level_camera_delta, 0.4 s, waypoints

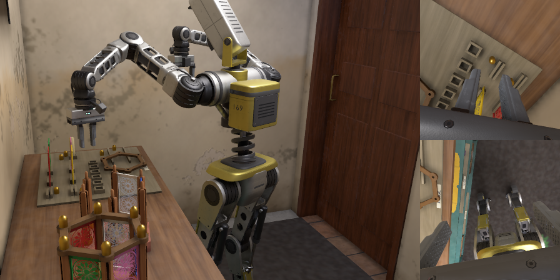R -117 302 1768, 0 100 0, 72 0 69, 110. L -394 430 1296, 0 100 -1, -79 0 -62, 26. Base. Camera 633, 1 30 95, 100 -3 0

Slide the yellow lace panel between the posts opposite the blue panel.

R500500500 L398541623501537500500 B500500500
